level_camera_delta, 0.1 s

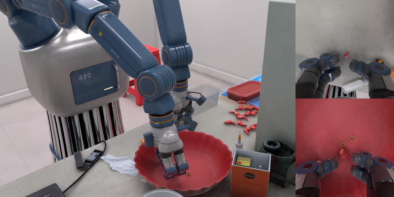R 19 489 617, 8 98 -17, 34 -19 -92, 23, tips 0 -23 108, 15 22 109, -15 22 109. L 65 497 851, 0 100 0, -52 0 -86, 16, tips 0 20 108, 15 -18 109, -15 -18 109. Camera 519, -3 43 90, 100 7 0

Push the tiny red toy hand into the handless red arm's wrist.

R500506499500500500501t500500500i500500500m500500500 L501507500500502500501t500500500i500500500m500500500
